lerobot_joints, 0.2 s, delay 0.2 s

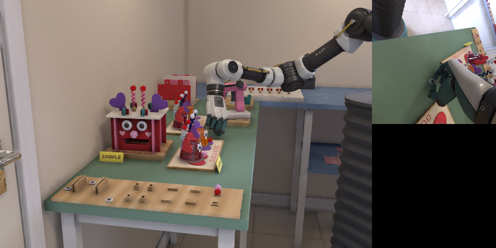R joints 12 51 95 71 -88 -75, 424 -458 12, 11 -28 -95, 23 94 -25, 4, tips 18 33 106, 18 60 107, 6 44 67, -10 41 60, -21 41 54. Torso joints 360. Base. Camera 1202 713 434, -47 -84 -27, -87 49 0
{"j1.pos": 11.6, "j2.pos": 50.8, "j3.pos": 94.6, "j4.pos": 70.6, "j5.pos": -87.8, "j6.pos": -75.2, "grip.pos": 4, "thumb_x.pos": 17.6, "thumb_y.pos": 33.0, "thumb_z.pos": 105.8, "index_x.pos": 18.3, "index_y.pos": 60.3, "index_z.pos": 107.3, "middle_x.pos": 6.3, "middle_y.pos": 44.1, "middle_z.pos": 67.2, "ring_x.pos": -9.5, "ring_y.pos": 40.9, "ring_z.pos": 60.1, "little_x.pos": -21.3, "little_y.pos": 40.6, "little_z.pos": 54.2, "t1.pos": 360.0, "forward.pos": 0.0, "left.pos": 0.0, "turn_left.pos": 0.0}

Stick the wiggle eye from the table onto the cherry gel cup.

{"j1.pos": -2.3, "j2.pos": 47.7, "j3.pos": 106.8, "j4.pos": 26.7, "j5.pos": -63.3, "j6.pos": -68.4, "grip.pos": 0, "thumb_x.pos": 18.4, "thumb_y.pos": 38.5, "thumb_z.pos": 104.0, "index_x.pos": 19.2, "index_y.pos": 54.8, "index_z.pos": 104.8, "middle_x.pos": 6.3, "middle_y.pos": 44.1, "middle_z.pos": 64.3, "ring_x.pos": -10.1, "ring_y.pos": 42.1, "ring_z.pos": 57.5, "little_x.pos": -21.3, "little_y.pos": 41.7, "little_z.pos": 52.0, "t1.pos": 360.0, "forward.pos": -0.2, "left.pos": 0.0, "turn_left.pos": 0.0}
